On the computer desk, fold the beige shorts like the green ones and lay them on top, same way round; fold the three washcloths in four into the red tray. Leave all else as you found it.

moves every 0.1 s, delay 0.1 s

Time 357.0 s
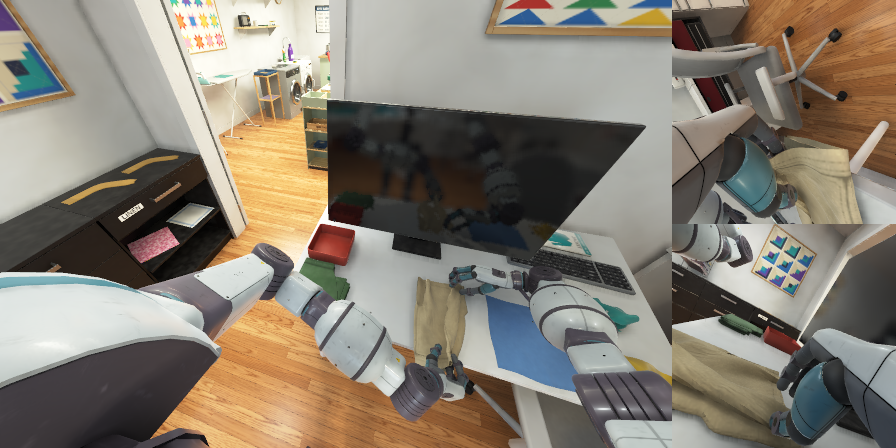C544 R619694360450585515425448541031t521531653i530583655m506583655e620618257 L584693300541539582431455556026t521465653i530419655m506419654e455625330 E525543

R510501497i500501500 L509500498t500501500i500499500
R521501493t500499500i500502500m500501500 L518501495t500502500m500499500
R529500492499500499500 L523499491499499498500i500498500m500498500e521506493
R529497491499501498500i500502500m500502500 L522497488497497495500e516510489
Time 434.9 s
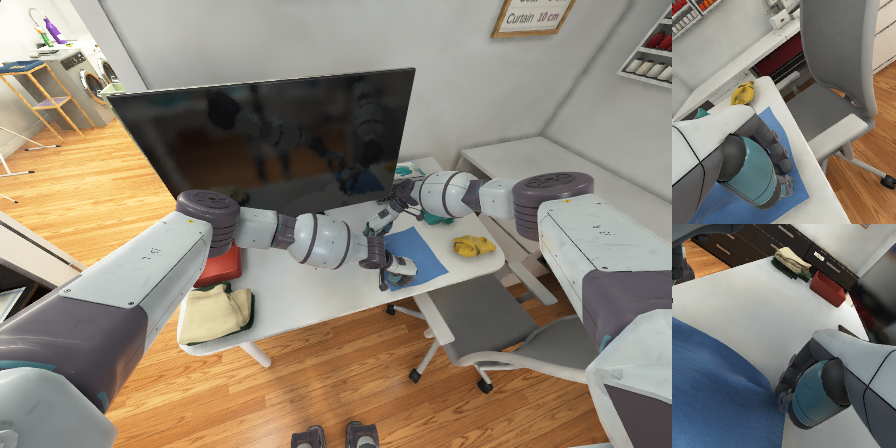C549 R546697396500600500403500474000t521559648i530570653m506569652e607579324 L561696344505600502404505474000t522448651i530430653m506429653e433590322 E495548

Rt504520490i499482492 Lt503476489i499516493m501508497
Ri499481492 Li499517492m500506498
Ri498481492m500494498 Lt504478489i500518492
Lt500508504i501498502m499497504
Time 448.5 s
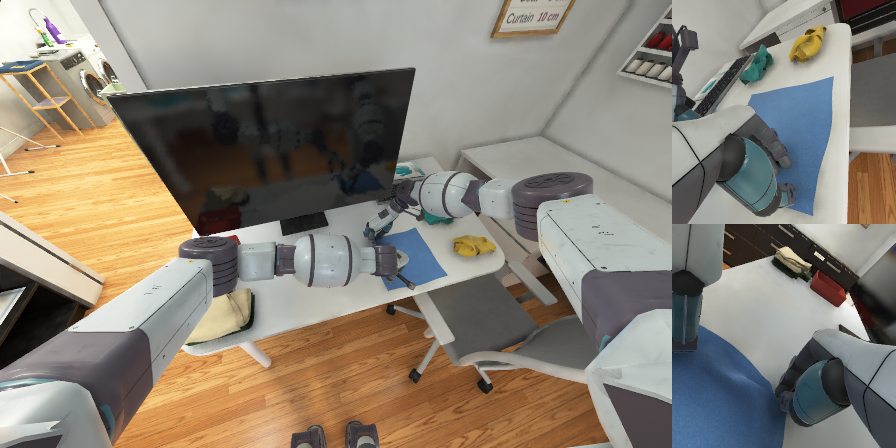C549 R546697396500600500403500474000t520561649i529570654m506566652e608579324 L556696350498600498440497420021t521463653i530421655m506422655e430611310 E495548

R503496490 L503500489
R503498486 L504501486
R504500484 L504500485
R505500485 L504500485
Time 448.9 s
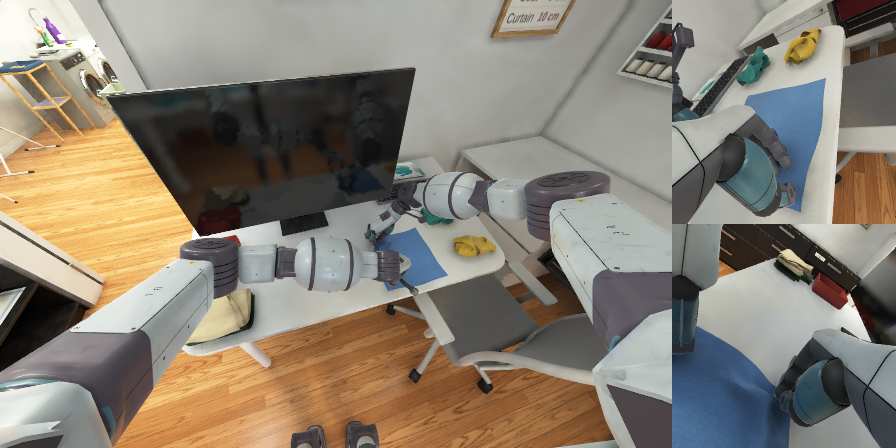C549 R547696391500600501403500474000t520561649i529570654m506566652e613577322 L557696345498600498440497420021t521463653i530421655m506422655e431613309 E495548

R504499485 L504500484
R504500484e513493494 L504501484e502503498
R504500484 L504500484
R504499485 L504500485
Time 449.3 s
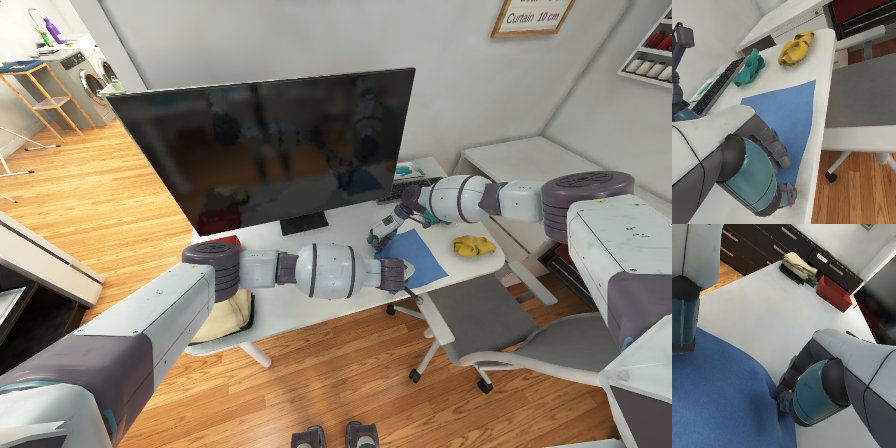C549 R549695384500600501403500474000t520561649i529570654m506566652e619574319 L559696338498600498440497420021t521463653i530421655m506422655e431614308 E495548

R504499485 L504501484
R504500484t502490505i501498501m500501503 L504500486
R504499487t502492505i501497501m500499503 L504500488
R502500491t501494504i501495500m500498502 L503501491
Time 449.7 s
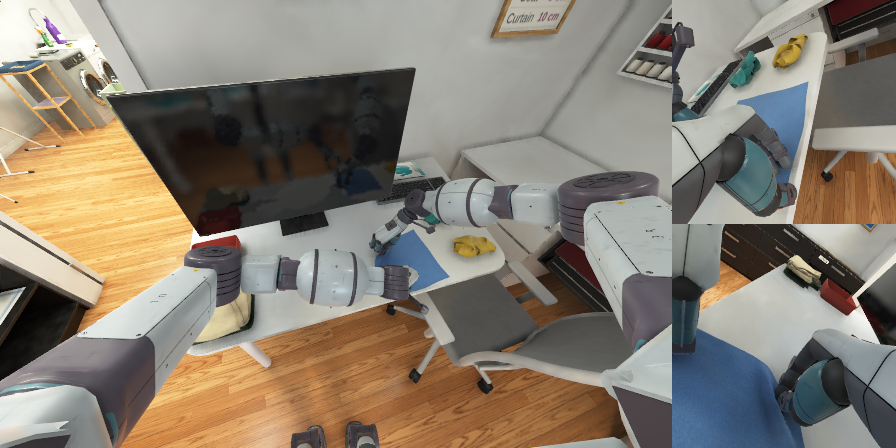C549 R551695379500600501403500474000t520556652i530570655m506567654e624573316 L561696333498600498440497420021t521463653i530421655m506422655e432617307 E495548

R501500496t501500502i500492499m500495500 L501501495
Ri500492499m500494499
Rt501504499m500498499
Rt503519492i499485494m501493496
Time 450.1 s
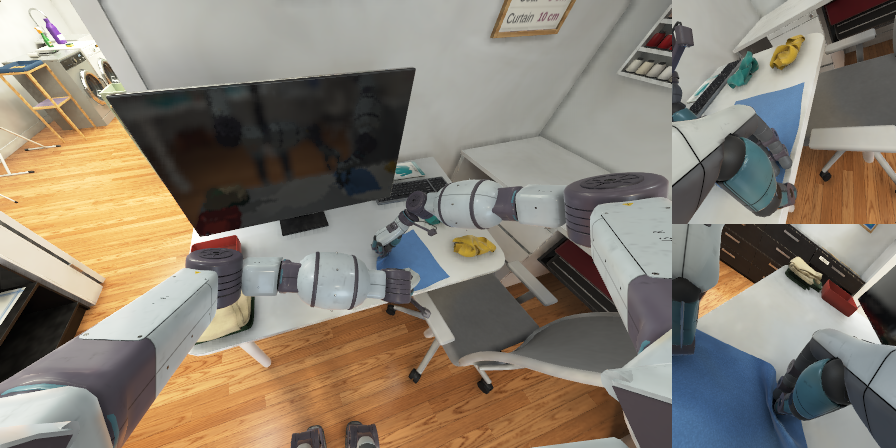C549 R551695377500600500403500474000t520552654i530566656m505563655e624573315 L561696331498600498440497420021t521463653i530421655m506422655e432617306 E495548

Rt504532486i498477490m501489494
Rt505537483i498474488m501487494
R500499499m501488494
L500499500
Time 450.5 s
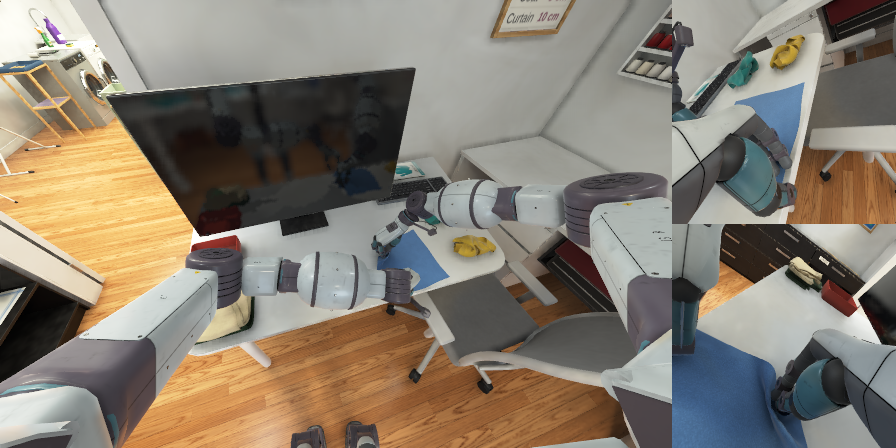C549 R551695377500600500403500474000t520557653i532565656m505560654e624573315 L561696331498600498440497420021t521463653i530421655m506422655e432617306 E495548

R500499500
hold
hold
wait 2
L499497499503500498500t500501500i500499500m500499500
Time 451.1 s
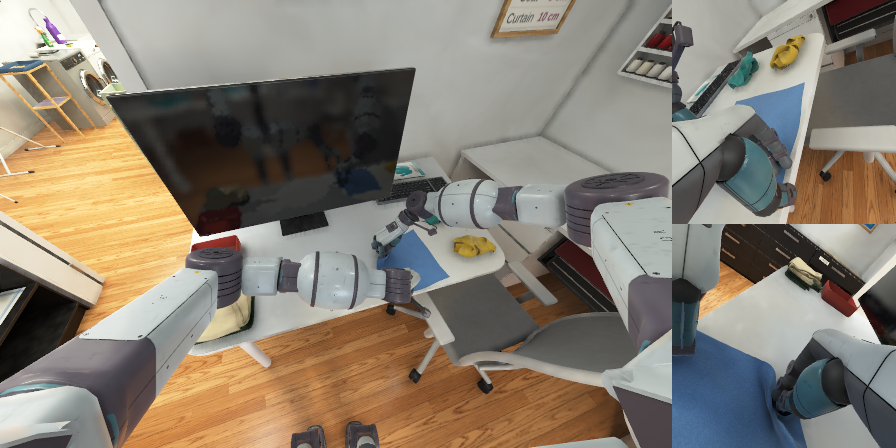C549 R551695377500600500403500474000t520557653i531565656m505560654e625573315 L561695331498600498440497420021t521463653i530421655m506422655e432617306 E495548

L498493498506500496500t500502500i500498500m500498500
L496492495508500494500t500505500i500495500m500494500
L496492493510500492500t500502500i500498500m500498500
L494494490512500491500t500504500i500496500m500496500
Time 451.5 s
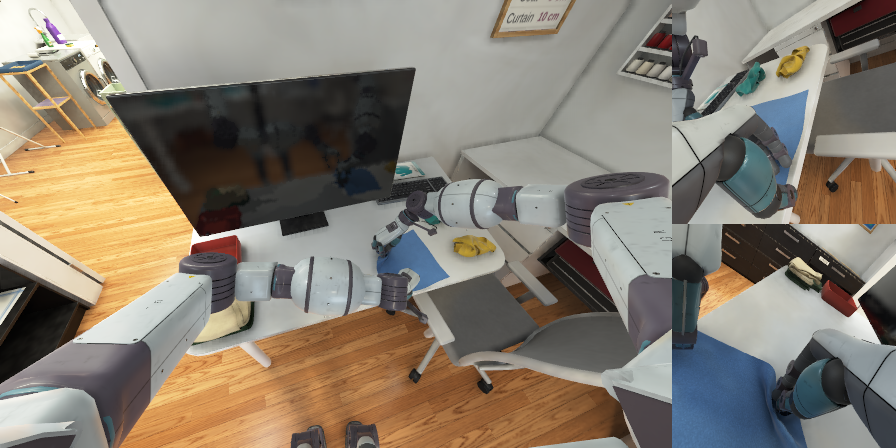C549 R551695377500600500403500474000t520557653i531565656m505560654e625573315 L560692330505600508440510420028t521466653i530418655m506418655e426620302 E495548

L494496488513500490500t500501500i500499500m500499500
L493499488513500490500t500505500i500495500m500495500e478518475
L492501487513500490500t501501500i500499500m500499500e479519474
L491501486513500490500t501504500i500496500m500496500
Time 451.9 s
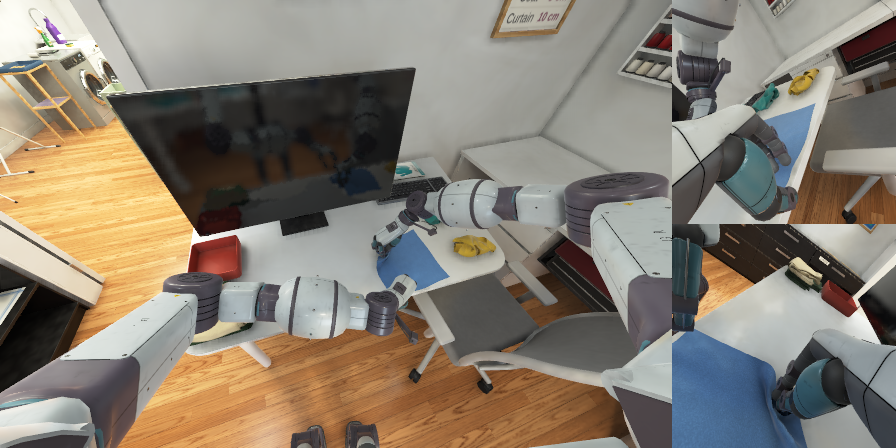C549 R551695378500600500403500474000t520557653i531565656m505560654e625572315 L558691327519595526443532424034t521469653i530414655m506414655e418627293 E495548

L489503484513500490500t500501500i500499500m500499500
L489501485514501490500t500505500i500496500m500495500
L488502484513500490500t500502500i500499500m500499500
L488503484512500491500t500505500i500496500m500496500
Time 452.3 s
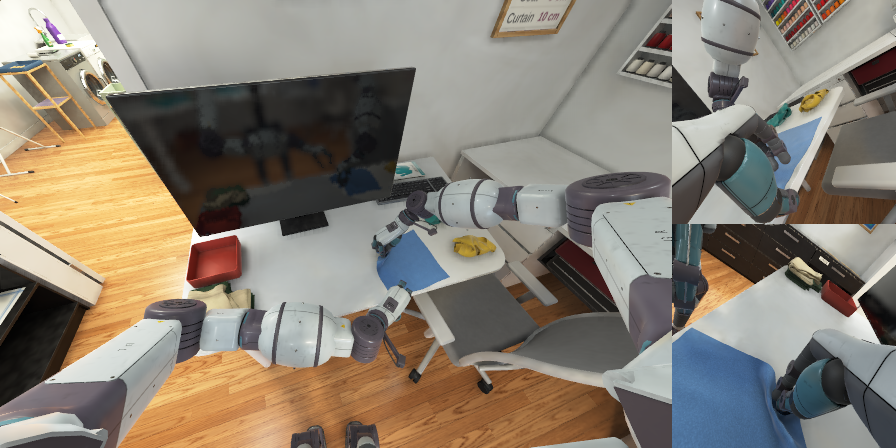C549 R551694377500600500403500474000t520557653i531565656m505560654e625572315 L554691321531585542449552432041t521472653i530412655m506411655e409635279 E495548

L488503484512500491500t500501500i500499500m500499500e485513470
L490503488510500493500t500505500i500496500m500496500
L492503490508500494500t500507500i500493500m500494500
L495502494t500510500i500490500m500490500
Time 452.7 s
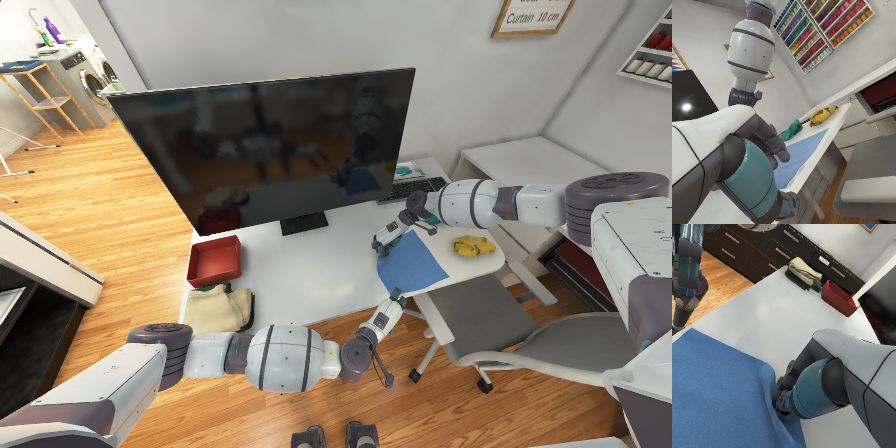C549 R551695377500600500403500474000t520557653i531565656m505560654e625573315 L550691317539575553455566440049t521477653i530407655m506407655e404640270 E495548

hold
hold
hold
hold
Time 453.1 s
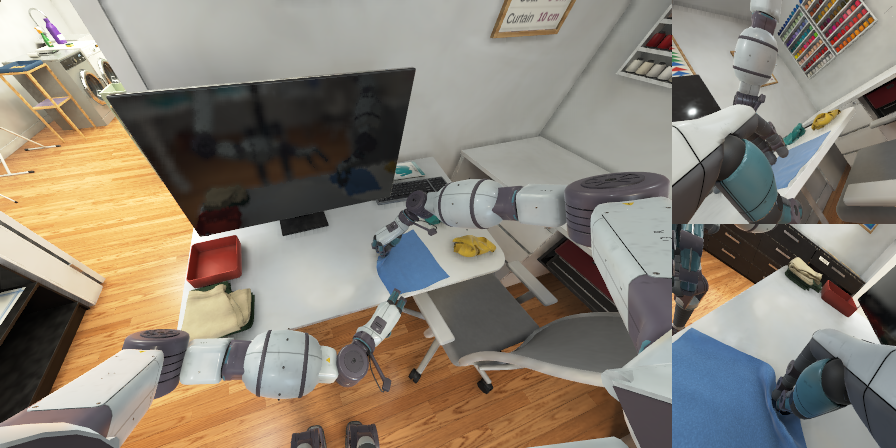C549 R551695377500600500403500474000t520557653i531565656m505560654e625573315 L550691316540574554456567441064t521484653i530400655m506399655e403640268 E495548

hold
hold
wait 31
R500497501 L501497505498500502500t500498500i500501500m500502500
R500494502 L503495510495500504500t500494500i499503500m500502499
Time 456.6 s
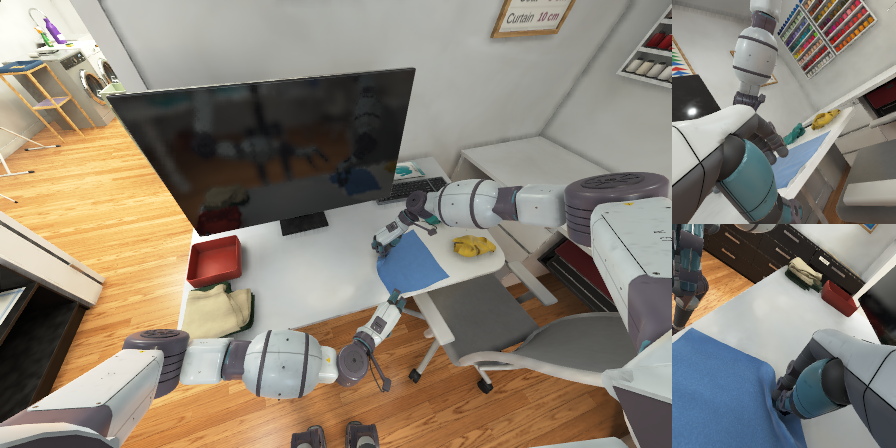C549 R551694377500600500403500474000t520557653i531565656m505560654e625572315 L550691316539575553455566440064t521484653i530400655m506400655e404640269 E495548

R500493503 L504492516492500506500t501483499i499510499m500505499
R500496502 L505493518489500508500t500497500i500503500m500503500
R499498501 L505492522488500509500t500498500i500503500m500505500e509480535
R499496502 L506492523487500509500t500500501i500504500m500505500e512476539
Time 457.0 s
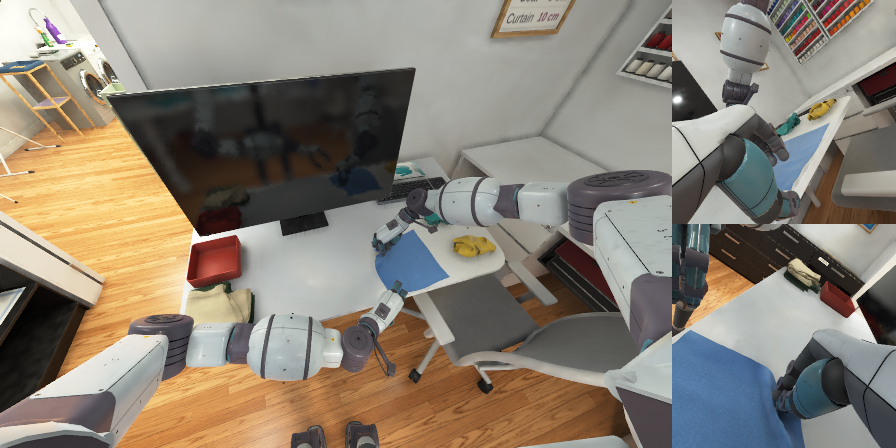C549 R551692378500600500403500474000t520557653i531565656m505560654e625571315 L551689323531585543449553432050t521476653i530406654m506404654e406634279 E495548

R499496501 L506494523487500510500i500505500m500505500e515475539
R499496502t501494500i499500499m501505501 L507496522487500510500t500497500i500505500m500506500e517474538
R499496502 L506499523487500510500t500496500i500504500
R498495503t500494500 L506500523486500510500t500496500i500504500m500505500
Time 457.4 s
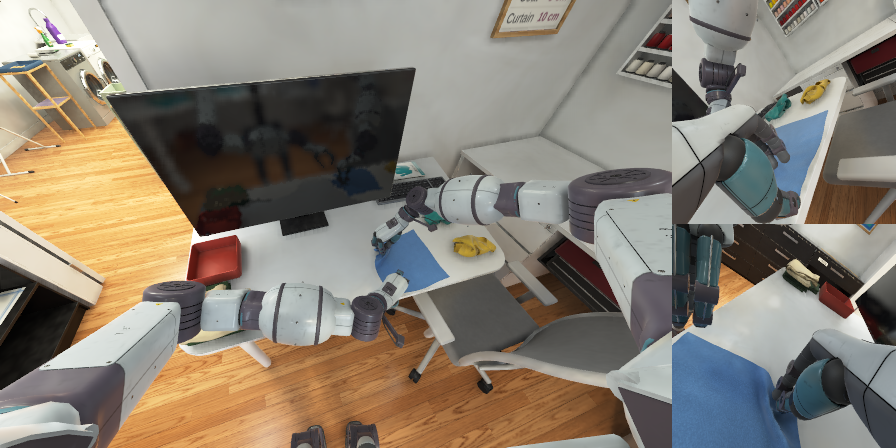C549 R550691379500600500403500474000t520553653i531566655m505563654e625571316 L553688331519594527443533425041t522473653i530412654m506411654e413624294 E495548

R498495503t500501499i500497499m500501500 L506503523486500510500t500496500i500504500m500505500
R497496503t501503499 L506505522487500510500t500496500i500504500m500505500
R497496503t501503499 L506507521488500509500t500496500i500504500m500505500e525476527
R497496503 L506507520488500508500t500496500i500504500m500505500
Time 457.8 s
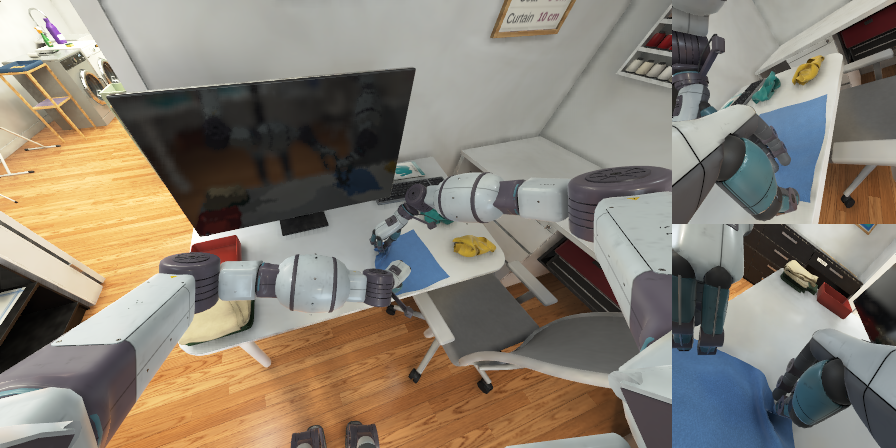C549 R549689380500600500403500474000t520552652i531565655m505564654e624570316 L555690340506599509440511421031t522468653i530417654m506417654e422615306 E495548

R498496503 L505507517490500507500t500495500i500504500m500505500
R498497502 L504507512493500506500t500498500i500502500m500501500
R499499501 L502504506496500503500t500490498i500506499m500503499
L500501502t499499500i500501500m500501500
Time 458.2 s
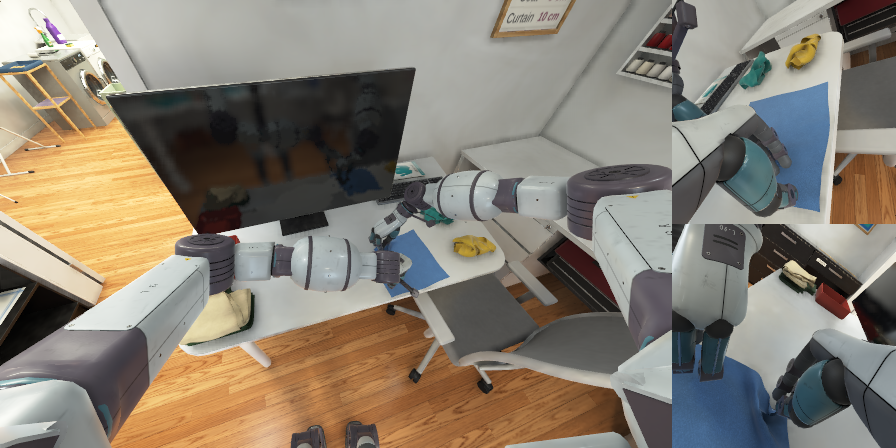C549 R548688381500600500403500474000t520552652i531565655m505564654e624569317 L556693344498600498440497420022t522463653i530421654m506421654e429610311 E495548

Lt500496499i500502500
Lt501489497i500507498m500504499
Lt500502500i500500501m500500501
R499499500t501493501i500507501m500508501 L500504500m500499500
